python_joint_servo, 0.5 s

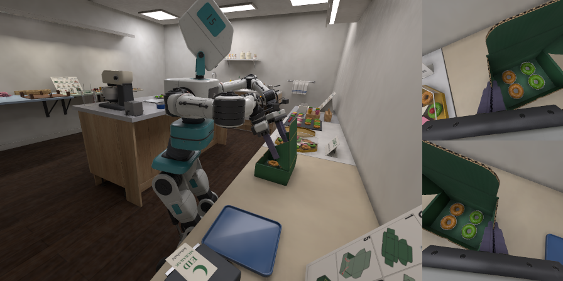R joints 96 41 -94 128 63 -88 88, 468 -145 954, 52 -5 -86, -2 -100 4, 2. L joints 107 38 -108 111 75 -57 48, 534 85 953, 46 -24 -86, -52 -85 -4, 2. Torso joints 338. Base. Camera 374 -955 1290, -22 91 -34, 97 25 4
right.servo_j([1.677, 0.722, -1.637, 2.228, 1.093, -1.543, 1.529])
right.gripper.move(0.002)
left.servo_j([1.863, 0.663, -1.885, 1.939, 1.310, -0.995, 0.833])
left.gripper.move(0.002)
torso.move(0.338)
base.move(0.000, 0.000, 0.000)

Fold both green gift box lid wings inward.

right.servo_j([1.629, 0.424, -1.839, 2.276, 0.772, -1.830, 2.178])
right.gripper.move(0.000)
left.servo_j([1.745, 0.623, -1.959, 2.208, 0.642, -1.170, 1.654])
left.gripper.move(0.000)
torso.move(0.337)
